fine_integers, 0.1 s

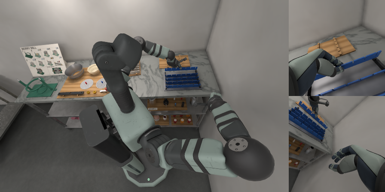R 483 -134 184, 14 9 -99, 85 49 17, 14, tips 13 26 105, 20 53 106, 5 52 106, -9 34 55. L 628 280 70, 42 -31 -85, -41 -90 13, 0, tips 12 -30 104, 20 -41 105, 5 -44 105, -8 -34 53. Base. Camera 20 -328 862, 21 55 -81, 85 -51 -13
48250,-13409,18371,15230,26431,2255,1388,1261,2600,10494,2002,5263,10564,496,5232,10552,-863,3403,5535,62773,27999,6996,27611,-5511,7147,27,1219,-2993,10446,1961,-4117,10522,474,-4442,10511,-843,-3376,5295,0,0,0

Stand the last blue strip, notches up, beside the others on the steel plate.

48245,-13408,18375,15227,26429,2250,1409,1186,2609,10498,2001,5270,10563,493,5175,10550,-865,3391,5471,62690,28111,6545,27475,-5696,7162,0,1291,-3440,10315,1969,-4160,10500,553,-4354,10488,-845,-3375,5308,-1,0,1
